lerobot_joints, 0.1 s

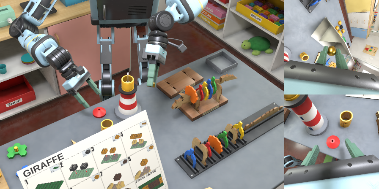R joints 58 41 -40 102 -114 63 -22, 543 -170 75, 33 55 -76, 85 -52 -1, 78. L joints 134 17 -115 81 -109 44 143, 704 45 286, 68 -21 -70, 61 -35 71, 24. Torso joints 415. Base. Camera 1559 -94 1064, -72 9 -69, 11 99 2
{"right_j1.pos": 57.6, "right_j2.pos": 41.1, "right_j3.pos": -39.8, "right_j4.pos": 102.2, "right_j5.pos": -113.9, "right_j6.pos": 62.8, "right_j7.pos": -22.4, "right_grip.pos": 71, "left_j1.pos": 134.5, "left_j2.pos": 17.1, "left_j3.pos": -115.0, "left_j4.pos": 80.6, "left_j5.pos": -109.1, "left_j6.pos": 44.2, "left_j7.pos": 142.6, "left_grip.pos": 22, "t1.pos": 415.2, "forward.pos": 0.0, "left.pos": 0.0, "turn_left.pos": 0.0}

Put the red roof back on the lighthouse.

{"right_j1.pos": 57.3, "right_j2.pos": 40.0, "right_j3.pos": -40.4, "right_j4.pos": 100.7, "right_j5.pos": -114.8, "right_j6.pos": 61.9, "right_j7.pos": -23.0, "right_grip.pos": 71, "left_j1.pos": 134.4, "left_j2.pos": 17.1, "left_j3.pos": -115.0, "left_j4.pos": 80.5, "left_j5.pos": -109.1, "left_j6.pos": 44.2, "left_j7.pos": 142.6, "left_grip.pos": 0, "t1.pos": 415.3, "forward.pos": 0.0, "left.pos": 0.0, "turn_left.pos": 0.0}
